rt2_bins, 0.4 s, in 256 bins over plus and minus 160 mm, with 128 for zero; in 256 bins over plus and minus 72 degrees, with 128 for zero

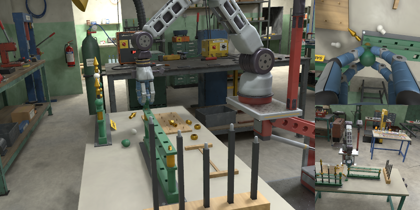R 850 100 205, 0 0 -100, -14 99 0, 12, tips 19 -14 146, 18 14 146, -18 14 146, -18 -14 146. Base. Camera 1012 1269 505, -17 -95 -26, -98 19 -5

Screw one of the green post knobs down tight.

0 128 128 128 128 128 56 254 128 128 128 128 128 128 128 128 128 128 128 128 128 128 128
